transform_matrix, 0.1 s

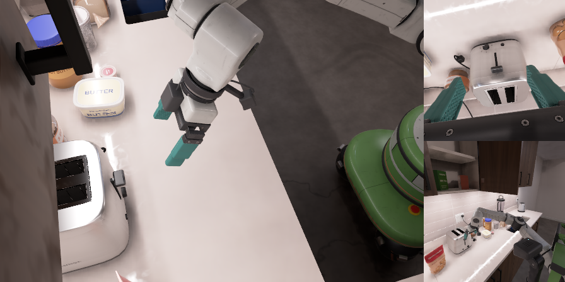R 985 136 256, 48 0 -88, 0 100 0, 94. Camera 1015 542 837, -15 -54 -83, -96 27 -1
matrix: -0.877 -0.002 0.480 0.985 -0.003 1.000 -0.002 0.136 -0.480 -0.003 -0.877 0.256; gripper: 0.094

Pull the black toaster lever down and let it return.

done
